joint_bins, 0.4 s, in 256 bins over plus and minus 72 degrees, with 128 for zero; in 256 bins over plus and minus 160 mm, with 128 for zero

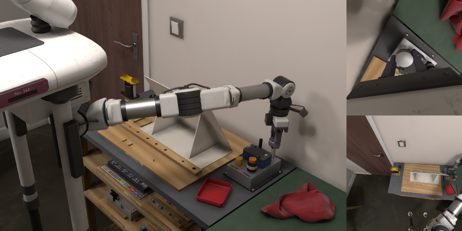R joints 49 100 -113 35 -65 85 27, 831 -386 131, 0 0 -100, -70 -71 0, 42. Torso joints 664. Base. Camera -409 -1055 1018, 63 60 -50, 69 -72 0

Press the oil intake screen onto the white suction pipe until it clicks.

128 128 128 128 128 128 128 133 128 128 128 128
